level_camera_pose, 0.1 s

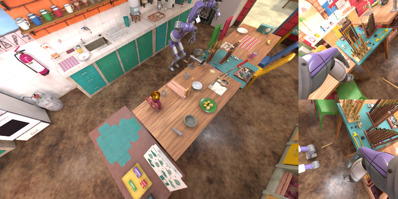R 674 1137 1717, -48 87 12, 84 50 -22, 14, tips 15 26 124, 15 68 125, 6 44 74, -10 40 66. L 1164 1013 2135, 0 100 0, -41 0 91, 14, tips 15 -27 125, 15 -67 126, 6 -44 74, -10 -40 66. Base. Camera 2131, -4 89 46, 100 5 0
R668784679452587512584550478014t500500500i500500500m500500500r500500500 L791753784500600500459500591014t500500500i500500500m500500500r500500500 B500500500

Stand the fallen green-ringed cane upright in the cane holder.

L791753784500600500459500591016t500502500i500496500m500500501
